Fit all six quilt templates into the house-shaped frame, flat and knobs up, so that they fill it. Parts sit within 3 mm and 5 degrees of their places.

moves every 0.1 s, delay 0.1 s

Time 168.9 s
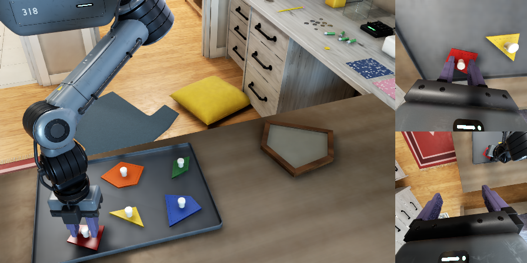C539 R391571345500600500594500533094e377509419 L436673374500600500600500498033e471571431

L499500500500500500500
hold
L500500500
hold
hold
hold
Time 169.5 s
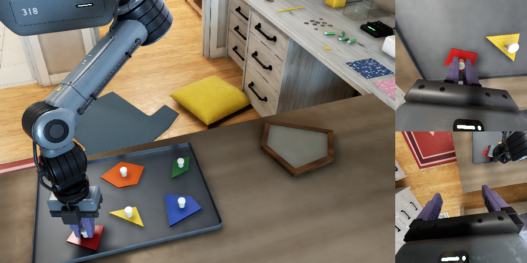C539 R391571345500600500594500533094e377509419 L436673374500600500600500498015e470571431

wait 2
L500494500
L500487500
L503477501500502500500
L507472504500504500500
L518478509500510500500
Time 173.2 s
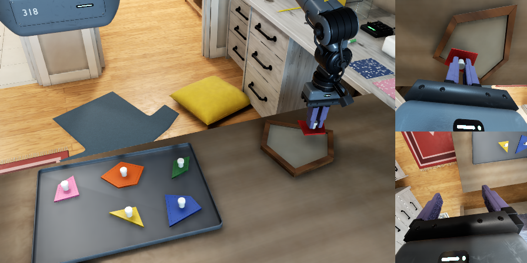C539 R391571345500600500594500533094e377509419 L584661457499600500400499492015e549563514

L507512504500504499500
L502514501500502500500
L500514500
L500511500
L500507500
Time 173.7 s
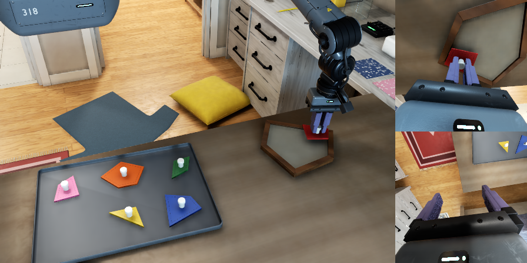C539 R391571345500600500594500533094e377509419 L586668458500600500400500496015e549565513

hold
hold
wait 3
L500501500
L500502499
L499503499
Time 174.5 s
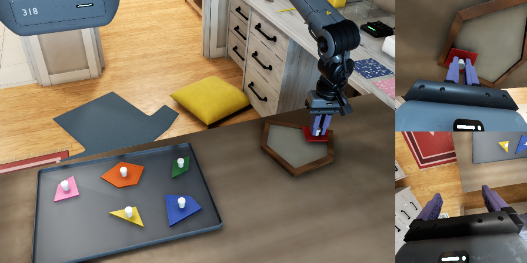C539 R391571345500600500594500533094e377509419 L586669458500600500400500496015e549566512

L499503500
L500503500
L501503500
L502502501
L502501501
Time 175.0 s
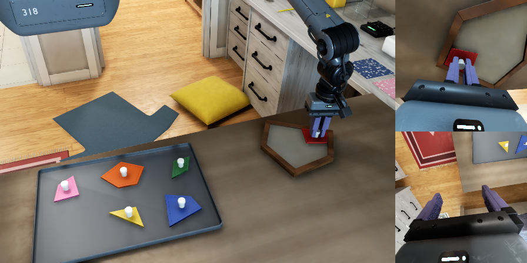C539 R391571345500600500594500533094e377509419 L586671458500600500400500496015e549566511

L502501501
hold
hold
L500500500
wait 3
L500500500500500500517
hold
hold
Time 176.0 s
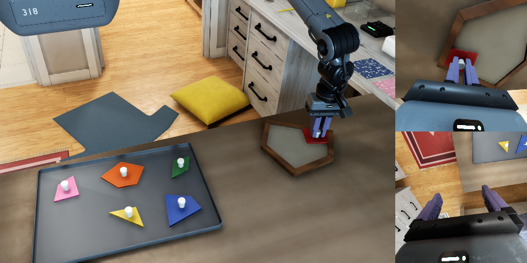C539 R391571345500600500594500533094e377509419 L586671458500600500400500496021e549567511

hold
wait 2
L500499500
L501496500
L501492500
L499486500e500501507
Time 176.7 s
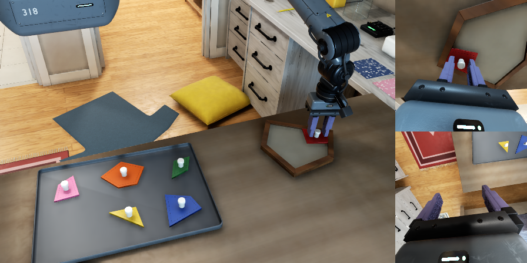C539 R391571345500600500594500533094e377509419 L586670458500600500400500496032e549566511

L493485499e500501510
L484490497500499500500e500498510
L473494491e500497507
L461497488
L453500486500499500500
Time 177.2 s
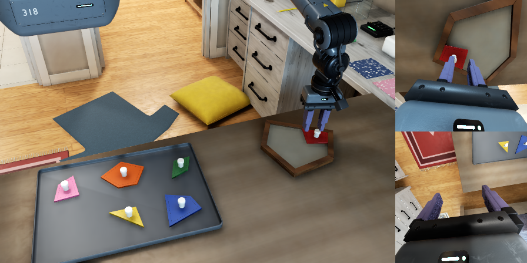C539 R391571345500600500594500533094e377509419 L579664456500600500400500495032e549566516

L450501486
L449500485500499500500
L449500485
L449500485500499501500
L450500486e500497481
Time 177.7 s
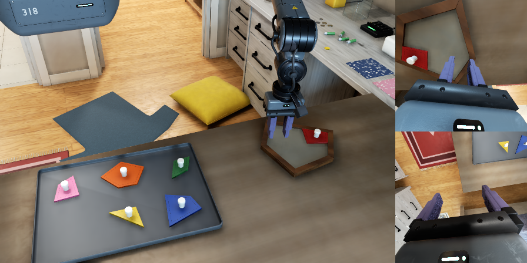C539 R391571345500600500594500533094e377509419 L552664448501600500400501494032e549566515

Re500500500 L450500486500499500500e499496476
L449500484500499500500e497498472
L449501485500499501500e495496469
L450500485500499501500
L450500485
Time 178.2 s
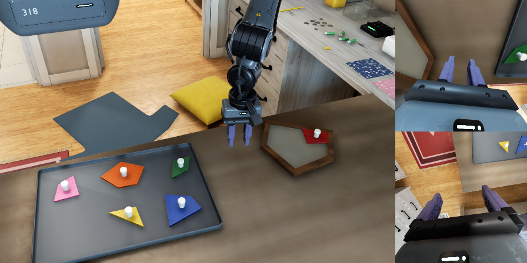C539 R391571345500600500594500533094e377509419 L523664440500600500400500491032e548564501

L449500486500499500500
L449500486500499500500
L449500485500499501500
L449500485500499501500e479500458
L450500485500499500500
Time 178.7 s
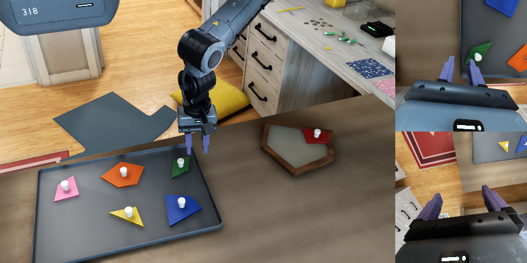C539 R391571345500600500594500533094e377509419 L495664432500600500401500490032e541565479

L449499485500499500500
L449500485
L450500485500499500500
L449500485e464501464
L449500486500499501500e461496465
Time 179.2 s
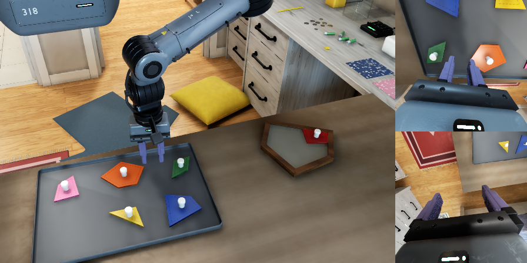C539 R391571345500600500594500533094e377509419 L467664423500600500401500488032e525567456

L450500486e459498468
L450500485500499500500
L449499485e454500474
L449500486500499500500e451492476
L451500486e452495480
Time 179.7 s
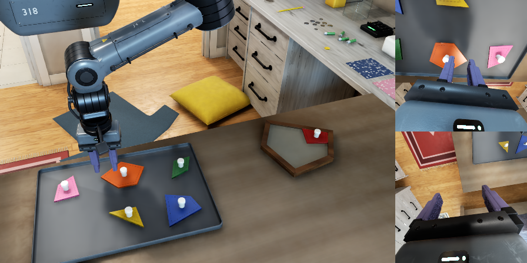C539 R391571345500600500594500533094e377509419 L438664415500600500401500486032e501567439

L456500487500499500500e457502488
L464502490e466504490
Re500499501 L476504493
L488504496
L496504498
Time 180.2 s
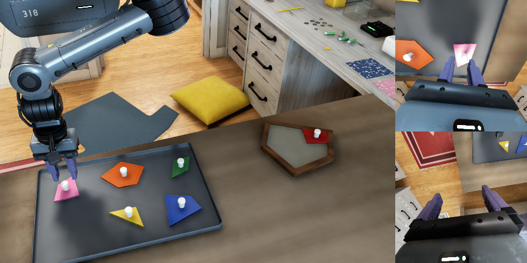C539 R391571345500600500594500533094e376509419 L416665409500600501401501484032e479567432

hold
hold
hold
L500503500
L500507500
L500512500
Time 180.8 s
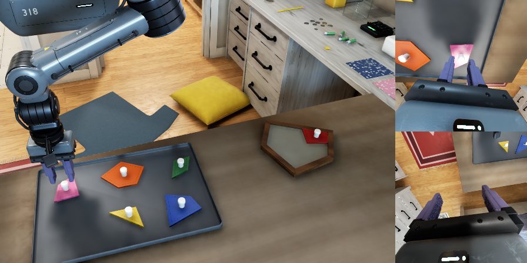C539 R391571345500600500594500533094e377509419 L415667408500600501401500484032e477567432

L500514500
L500512500
L500508500
L500504500
hold
